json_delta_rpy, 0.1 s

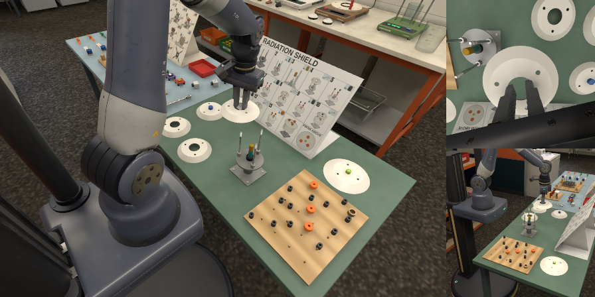R 455 108 194, -1 0 -100, -31 95 0, 18. Base. Camera 11 -330 644, 45 52 -72, 77 -64 2

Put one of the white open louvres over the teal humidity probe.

{"arm": {"position": {"x": -9.3, "y": -21.9, "z": 1.5}, "rotation": {"roll": 0.2, "pitch": 0.1, "yaw": -3.5}, "grip": 0.20}}
